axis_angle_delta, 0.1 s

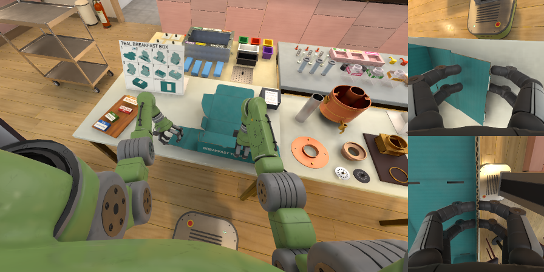R 454 -82 873, -32 0 -95, -95 0 32, 0, tips 19 -6 129, 18 7 132, -18 7 131, -18 -7 130. L 487 263 815, -25 -50 -83, -12 87 -48, 47, tips 18 31 131, 18 -32 130, -18 -32 131, -18 31 130. Base. Camera 102 17 1556, 52 11 -85, 21 -98 0

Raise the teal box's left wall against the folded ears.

right position: 0.0 0.0 0.0; rotation: 0.95 0.30 0.05 0.4; thumb: 0.0 1.5 -1.1; index: -0.1 -2.6 -1.9; middle: 0.0 -2.8 -2.7; ring: 0.0 2.7 -2.4
left position: 0.0 -2.0 0.3; rotation: 0.49 -0.87 0.01 0.6; gripper: 4.7; thumb: 0.0 0.0 0.0; index: 0.0 0.1 0.0; middle: 0.0 -0.1 0.0; ring: 0.0 0.0 0.0
base: 0.0 0.0 0.0
